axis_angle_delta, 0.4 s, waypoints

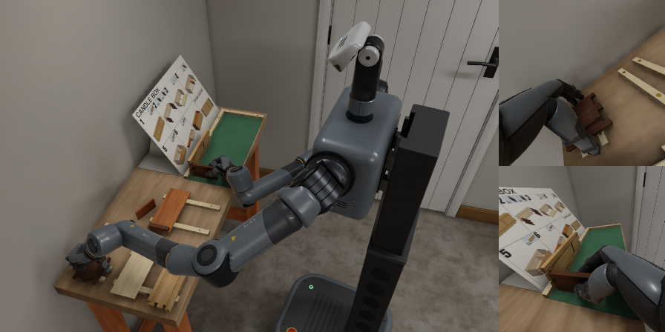R 561 -39 38, 76 11 -65, 15 -99 1, 5, tips 16 36 123, 24 58 124, 6 58 124, -14 43 56. L 694 463 28, 2 0 -100, -99 -16 -2, 89, tips 17 6 124, 28 -99 125, 6 -99 125, -13 -40 66. Base. Camera -102 900 1162, 33 -64 -70, -90 -44 -3

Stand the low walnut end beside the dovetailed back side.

right position: 0.0 0.0 0.0; gripper: 0.0; thumb: 0.2 2.0 -0.8; index: -0.1 -1.0 -0.4; middle: 0.0 -1.0 -0.5; ring: 0.0 0.0 0.0
left position: 0.0 0.0 0.0; gripper: 8.5; thumb: 0.0 -0.2 0.0; index: 0.0 0.3 0.0; middle: 0.0 0.2 0.0; ring: 0.0 0.0 0.0
base: 0.0 0.0 0.0
